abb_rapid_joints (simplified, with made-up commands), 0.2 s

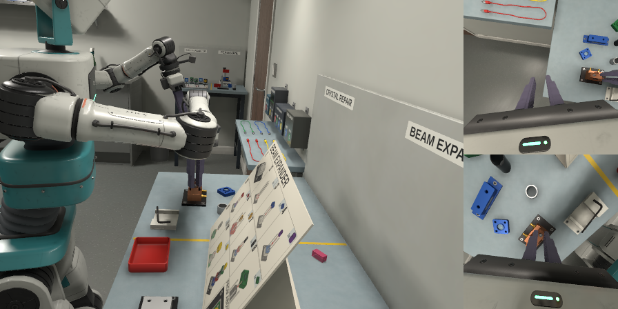R joints 79 2 -83 84 -102 95 154, 423 58 65, 0 0 -100, -96 -29 0, 16. L joints 67 67 -42 121 -99 106 49, 437 329 214, 31 2 -95, 5 -100 0, 28. Torso joints 392. Base. Camera 208 -932 497, 30 90 -31, 95 -30 6
T_ROB_R: MoveAbsJ [79.2,2.3,-83.1,84.3,-101.5,95.3,154.0], v10, fine, tool0;
T_ROB_R: g_MoveTo 15.6;
T_ROB_L: MoveAbsJ [67.3,67.1,-41.9,121.2,-98.8,106.4,48.9], v10, fine, tool0;
T_ROB_L: g_MoveTo 27.6;
Set_torso [391.7];
Set_base [0.0,0.0,0.0];

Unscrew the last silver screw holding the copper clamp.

T_ROB_R: MoveAbsJ [79.1,2.3,-83.0,84.3,-101.6,95.3,154.9], v10, fine, tool0;
T_ROB_R: g_MoveTo 0.0;
